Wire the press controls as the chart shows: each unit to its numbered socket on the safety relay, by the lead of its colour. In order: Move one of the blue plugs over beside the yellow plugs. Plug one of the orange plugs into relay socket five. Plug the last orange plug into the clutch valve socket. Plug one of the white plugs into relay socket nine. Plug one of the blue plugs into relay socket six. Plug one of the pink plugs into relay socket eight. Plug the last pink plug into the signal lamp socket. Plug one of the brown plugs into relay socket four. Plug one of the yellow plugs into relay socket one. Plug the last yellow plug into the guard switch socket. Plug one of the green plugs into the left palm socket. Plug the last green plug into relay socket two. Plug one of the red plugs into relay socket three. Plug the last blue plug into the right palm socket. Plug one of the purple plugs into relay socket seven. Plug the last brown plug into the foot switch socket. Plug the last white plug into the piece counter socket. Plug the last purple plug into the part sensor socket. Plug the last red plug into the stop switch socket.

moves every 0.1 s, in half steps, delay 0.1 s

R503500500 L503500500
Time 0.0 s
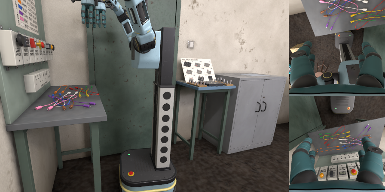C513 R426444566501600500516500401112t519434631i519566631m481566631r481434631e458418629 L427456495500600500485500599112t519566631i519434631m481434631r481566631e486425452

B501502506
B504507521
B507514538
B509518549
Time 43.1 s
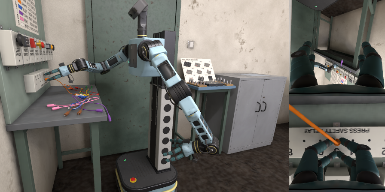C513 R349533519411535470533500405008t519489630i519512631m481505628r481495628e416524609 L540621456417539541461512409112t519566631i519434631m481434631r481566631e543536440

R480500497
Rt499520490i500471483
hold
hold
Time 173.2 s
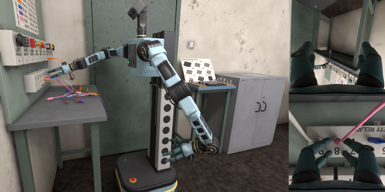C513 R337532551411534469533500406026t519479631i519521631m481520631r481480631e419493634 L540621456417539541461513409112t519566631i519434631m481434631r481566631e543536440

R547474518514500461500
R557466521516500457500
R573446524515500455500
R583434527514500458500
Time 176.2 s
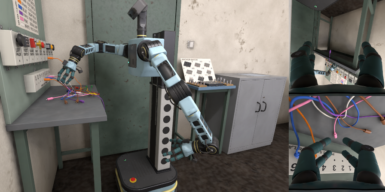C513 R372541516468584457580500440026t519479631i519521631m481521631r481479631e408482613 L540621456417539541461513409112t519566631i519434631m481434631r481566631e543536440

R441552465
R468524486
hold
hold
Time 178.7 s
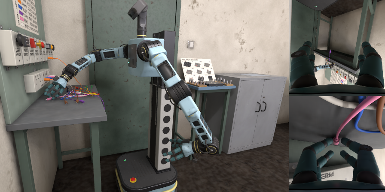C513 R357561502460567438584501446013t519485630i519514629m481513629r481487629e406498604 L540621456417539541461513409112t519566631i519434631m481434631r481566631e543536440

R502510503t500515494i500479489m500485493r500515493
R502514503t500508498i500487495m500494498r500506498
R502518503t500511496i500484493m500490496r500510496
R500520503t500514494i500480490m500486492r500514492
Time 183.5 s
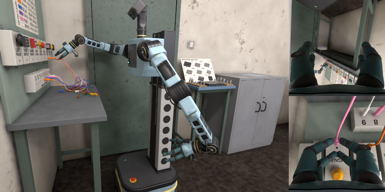C513 R332503589428564475533500406010t518486629i519512629m481506627r481494627e433484647 L540621456417539541461513409112t519566631i519434631m481434631r481566631e543536440

R483486493
R477486492
R480492492
R488496496
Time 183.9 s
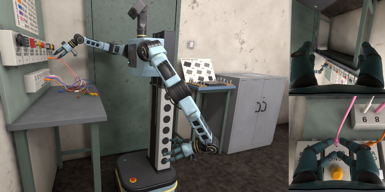C513 R330501588427563474534500406010t518486629i519512629m481506627r481494627e431483645 L540621456417539541461512409112t519566631i519434631m481434631r481566631e543536440

R494498499
hold
hold
hold
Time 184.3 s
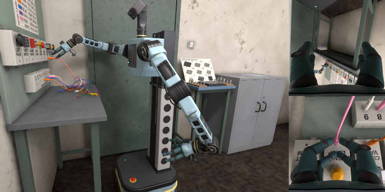C513 R328501588427563474534501406010t518486629i519512629m481506627r481494627e429483644 L540621456417539541461513409112t519566631i519434631m481434631r481566631e543536440

hold
hold
hold
hold
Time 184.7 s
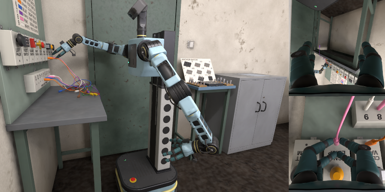C513 R328501588427563474534501406010t518486629i519512629m481506627r481494627e429483644 L540621456417539541461513409112t519566631i519434631m481434631r481566631e543536440

hold
hold
hold
hold
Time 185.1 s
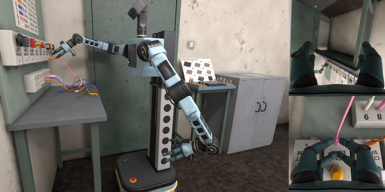C513 R328501588427563474534501406010t518486629i519512629m481506627r481494627e429483644 L540621456417539541461512409112t519566631i519434631m481434631r481566631e543536440

R499498498
R493496497500500497500
R489496495
R488498496500500500500
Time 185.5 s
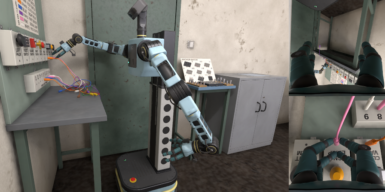C513 R327501587427564474534500406010t518486629i519512629m481506627r481494627e429482644 L540621456417539541461512409112t519566631i519434631m481434631r481566631e543536440

R494500499497500510500t500510497i501483492m500491496r500509496
R501498502492500520500t500512495i501479489m500487493r500513493
R504498502492500523500t500515494i501476487m500484491r500516491
R504498502494500519500t500517492i501473484m500481488r500519488
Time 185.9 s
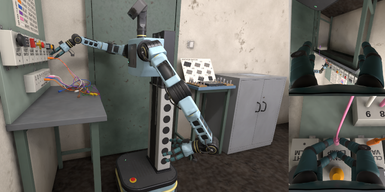C513 R326501587425560473534500406009t518486630i519512629m481506627r481494627e429483644 L540621456417539541461513409112t519566631i519434631m481434631r481566631e543536440

R503498500t500520490i501470480m500478485r500522485
R499498498t500522488i501467477m500475482r500525482
R493498497r500525483
R489498495
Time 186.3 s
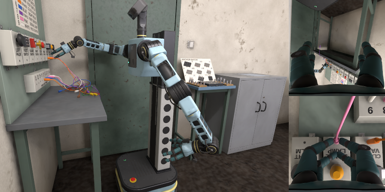C513 R326500587420553472533501406008t518487629i519511629m481505627r481495627e431484646 L540621456417539541461512409112t519566631i519434631m481434631r481566631e543536440

R487498495t500521489
R483498493500500503500
R483500493499500508500
R484500494495500513500
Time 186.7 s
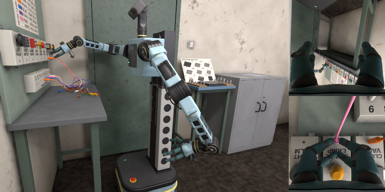C513 R325500587420553472533501406008t518487629i519511629m481505627r481495627e430484645 L540621456417539541461512409112t519566631i519434631m481434631r481566631e543536440

R485502496493500517500
R485502496492498520500
R488502496494498519500
R493500497494500519500t500522488i500469480
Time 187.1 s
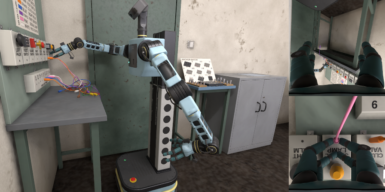C513 R324500586416545470533500406008t519487629i519511628m481505627r481495627e431485646 L540621456417539541461512409112t519566631i519434631m481434631r481566631e543536440

hold
hold
hold
R489500495500498503500
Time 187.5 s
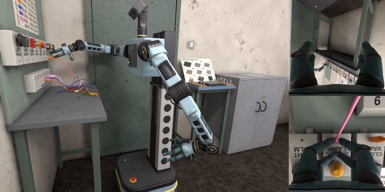C513 R324500586413538469533500406008t519487629i519511628m481505627r481495627e433487648 L540621456417539541461512409112t519566631i519434631m481434631r481566631e543536440

hold
hold
hold
hold
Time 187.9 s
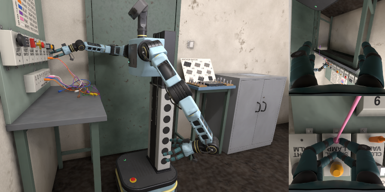C513 R324500586413538469534501406008t519487629i519511628m481505627r481495627e433487648 L540621456417539541461512409112t519566631i519434631m481434631r481566631e543536440

hold
R499500498
R506498501
R506498501
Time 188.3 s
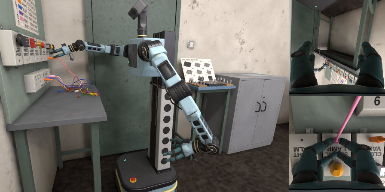C513 R324500586413538469534501406008t519487629i519511629m481505627r481495627e433487648 L540621456417539541461512409112t519566631i519434631m481434631r481566631e543536440

R506498501
hold
hold
hold
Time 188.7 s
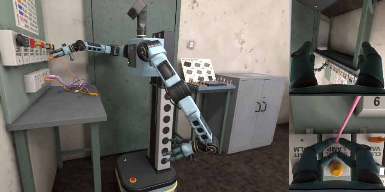C513 R325500586413537469534501406008t519487629i519511629m481505627r481495627e434487648 L540621456417539541461513409112t519566631i519434631m481434631r481566631e543536440

hold
Rt499519491i501472483m500478486r500521486
Rt500508497i500487494m500490495r500509495
R503496500t500499500i500501500m500501500r500499500
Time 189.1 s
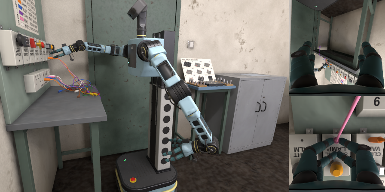C513 R325500586413537469534501406008t519487629i519511629m481505627r481495627e434487648 L540621456417539541461513409112t519566631i519434631m481434631r481566631e543536440

Rt500497500i500503500m500503500r500497500
Rt500496500i500504500m500504500r500496500
hold
Rm500505501r500495501
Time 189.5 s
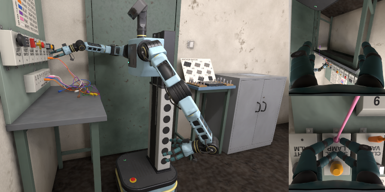C513 R325500586413537469534501406014t519484629i519514629m481508627r481492627e434487648 L540621456417539541461512409112t519566631i519434631m481434631r481566631e543536440

Rt500498501i500503501m500508502r500493502
Rt500498501i500504501m500509503r500491503
Rt500497501i500504502m500508503r500492503
Rm500506502r500494502
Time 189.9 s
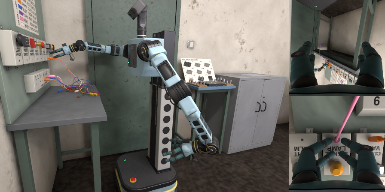C513 R325500586413537469534501406020t519481630i519517630m481515629r481486629e435487648 L540621456417539541461512409112t519566631i519434631m481434631r481566631e543536440

Ri500502501
Rr500498501
R515494507505502489500i500501500
R532486514507502475500
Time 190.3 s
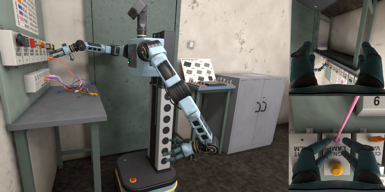C513 R325500586413537469534501406025t519480631i519520631m481520631r481480630e434487648 L540621456417539541461512409112t519566631i519434631m481434631r481566631e543536440

R548474520510502466500
R561466521512500462500
R572450522514500461500
R580438527514500461500
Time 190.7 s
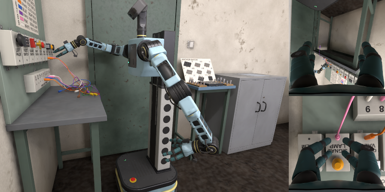C513 R332496590420553472533500406025t519479631i519521631m481520631r481479631e436485649 L540621456417539541461512409112t519566631i519434631m481434631r481566631e543536440

R564448521511498470500
R537470511506498481500
hold
hold
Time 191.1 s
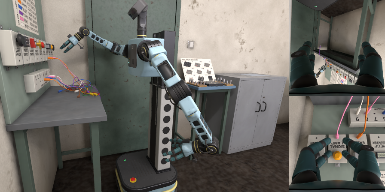C513 R343488593431568476533500406026t519479631i519521631m481520631r481479631e436483649 L540621456417539541461512409112t519566631i519434631m481434631r481566631e543536440

hold
R551510503502480499500
R603520503504460495500
R637530496504444492500
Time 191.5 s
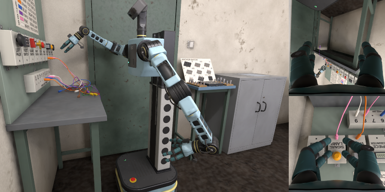C513 R345489593433570474536500407026t519479631i519521631m481520631r481479631e437483650 L540621456417539541461513409112t519566631i519434631m481434631r481566631e543536440

R640536480506438491500m500501500
R616550445507434493500e545526519
R585562413509434491500
R559572390510436493500
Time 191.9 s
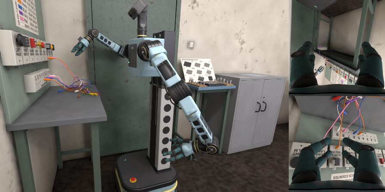C513 R369495590448573456566501425026t519479631i519521631m481521631r481479631e450489656 L540621456417539541461512409112t519566631i519434631m481434631r481566631e543536440

R547574379510438493500
R542576375508440494500
R540576374508442494500e429476462
R540576374509442496500e419474452
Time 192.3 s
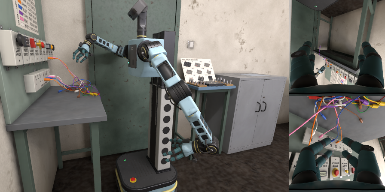C513 R379510566473578444591502459026t519479631i519521631m481521631r481479631e440487652 L540621456417539541461512409112t519566631i519434631m481434631r481566631e543536439

R540574374508442497500e413472439
R539576375508440497500e407476424
R537578376508440497500
R537588383509444499500
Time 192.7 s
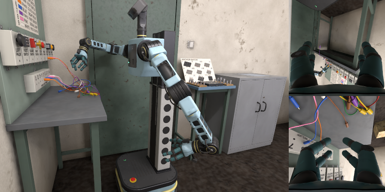C513 R386521546493582443599501489026t519479631i519521631m481521631r481479631e429483644 L540621456417539541461512409112t519566631i519434631m481434631r481566631e543536440

R537600396507450500500
R531618422506462501500
R524624447503474500500e460536440
R515592472501486502500e479528466
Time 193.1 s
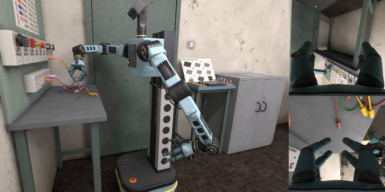C513 R392539528511584448598500520026t519479631i519521631m481521631r481479631e414485627 L540621456417539541461513409112t519566631i519434631m481434631r481566631e543536440

R507546490e491512484
R503514500
hold
hold
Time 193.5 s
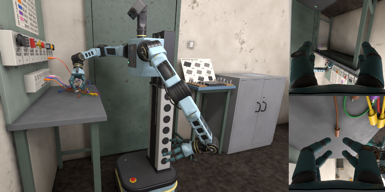C513 R394551524514585449596500527026t519479631i519521631m481521631r481479631e412488623 L540621456417539541461513409112t519566631i519434631m481434631r481566631e543536440

hold
Re502520503 Le498500501
Re505540507
Re505554504
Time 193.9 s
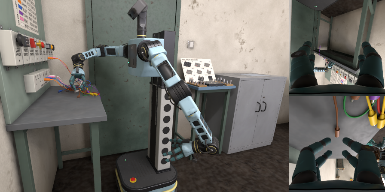C513 R394551524514585449596500526026t519479631i519521631m481521631r481479631e412491623 L540621456417539541461513409112t519566631i519434631m481434631r481566631e543536440

R501500502e506554501
Re508558501
hold
Re504528499
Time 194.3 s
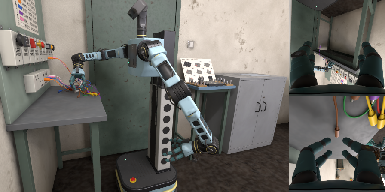C513 R394551524514585449596500526026t519479631i519521631m481521631r481479631e413499624 L540621456417539541461513409112t519566631i519434631m481434631r481566631e543536440

hold
hold
hold
R501498502
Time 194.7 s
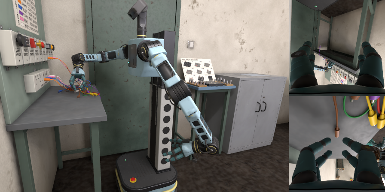C513 R394551524514585449596500526026t519479631i519521631m481521631r481479631e413502624 L540621456417539541461513409112t519566631i519434631m481434631r481566631e543536440

L501504502
R501496502e500506500 L501512502e501512502
Re498516501 L501522502e502522499
R501498502e498522501 L501530502e500530497
Re497522500 L500532500e500532497
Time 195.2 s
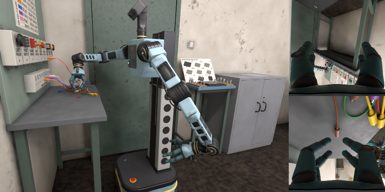C513 R394550524514585449597500526026t519479631i519521631m481521631r481479631e413504624 L540624456417539541461513409112t519566631i519434631m481434631r481566631e543540440

R501500502e497520500 L500528500e500528500
R501500502e499514498 L501520502e500520500
hold
L501502502
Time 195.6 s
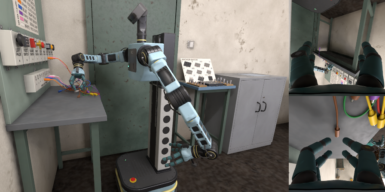C513 R394551524514585449597500526026t519479631i519521631m481521631r481479631e413507624 L540628456417539541461513409112t519566631i519434631m481434631r481566631e543543440

hold
hold
R503514498488500496500
R504526495474500494500
R505534494464502491500
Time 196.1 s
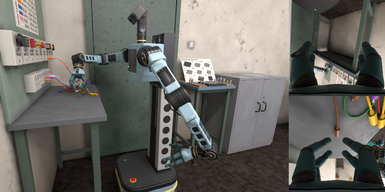C513 R394551524514584447596500526026t519479631i519521631m481521631r481479631e413507624 L540628456417539541461513409112t519566631i519434631m481434631r481566631e543544440

R504534495464504491500
R503532498471504494500
R502530499479502495500
R500526500
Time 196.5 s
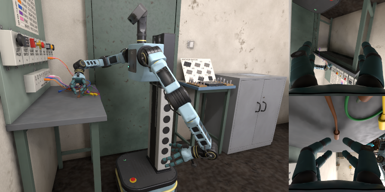C513 R395557522518571432597500525026t519479631i519521631m481521631r481479631e417513629 L540628456417539541461513409112t519566631i519434631m481434631r481566631e543544440

R500522500
R501514502
hold
Rt500500501
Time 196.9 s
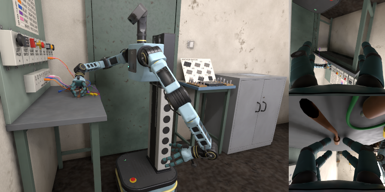C513 R395560522518567428597500525026t519479630i519521631m481521631r481479631e419515629 L540628456417539541461513409112t519566631i519434631m481434631r481566631e543544440

R501506502500500500500t500500501
hold
Rt500505500i500495500m500495500r500506500
R501504502t500505499i500494499m500494499r500507498
R501500502t500515495i500478492m500478492r500522491
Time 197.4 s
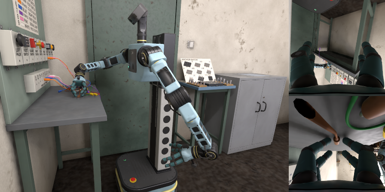C513 R395560522518567428597500524024t518481631i519520631m481519631r481481631e419516630 L540628456417539541461512409112t519566631i519434631m481434631r481566631e543544440

R500500500t500524488i500464480m500466481r500534480
Rt500524487i500463477m500466478r500534478
R500506500t500518491i500474485m500481489r500519489
R501512502t500512496i500482492m500489495r500510496
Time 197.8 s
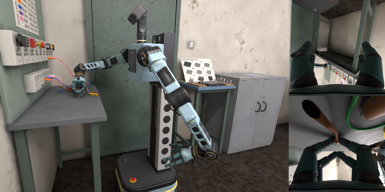C513 R395561522518567428597500525008t518488629i519512629m481506626r481496626e419516630 L540628456417539541461513409112t519566631i519434631m481434631r481566631e543544440

R501516502t500509497i500487495m500493498r500506498
R501518502t500512496i500483493m500489495r500510495
R501520502t500515493i500479490m500485492r500514492
Rt501517492i500475487m500482489r500518489
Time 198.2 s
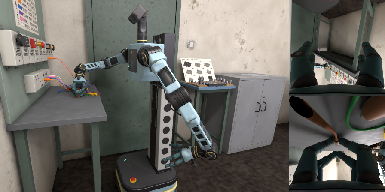C513 R395561522518567428597501524009t518487629i519512629m481506627r481495627e419516630 L540628456417539541461512409112t519566631i519434631m481434631r481566631e543544440

R500522500t501520490i500472484m500479486r500521486
R500518500t501522489i500469481m500476484r500524484
R500504500t501523488i500468480m500474482r500525483
R500486500
R498468501
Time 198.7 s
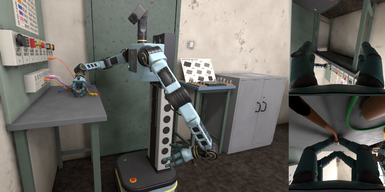C513 R395561522518567428597500525008t518487629i519511628m481506627r481496626e419516629 L540629456417539541461512409112t519566631i519434631m481434631r481566631e543544440

R498448501500504500500t500520490i500470482m500477485r500522486e497476507
R498434501498520501500t500514494i500477489m500485492r500514492e503464518
R493422500497538500500t499508497i500486494m500493497r500506497
R488418496497552500500
